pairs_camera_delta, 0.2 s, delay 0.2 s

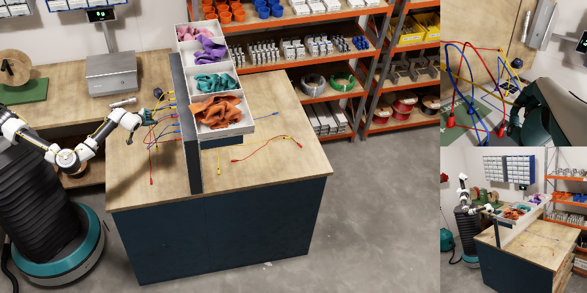R -318 -126 2108, 77 5 64, -57 -39 72, 0, tips 16 42 107, 19 51 108, 6 45 63, -10 43 56, -22 42 51. Base. Camera 1691, -3 -68 -73

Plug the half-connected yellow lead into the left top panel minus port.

position x=-5 y=-29 z=-35 rotation rx=+0.0 ry=-0.1 rz=+0.0 thumb thumb_x=+3 thumb_y=+15 thumb_z=-10 index index_x=+3 index_y=-14 index_z=-10 middle middle_x=+0 middle_y=+0 middle_z=+0 ring ring_x=+0 ring_y=+0 ring_z=+0 little little_x=+1 little_y=-1 little_z=+0 | base forward=+0 left=+0 turn_left=+0.0
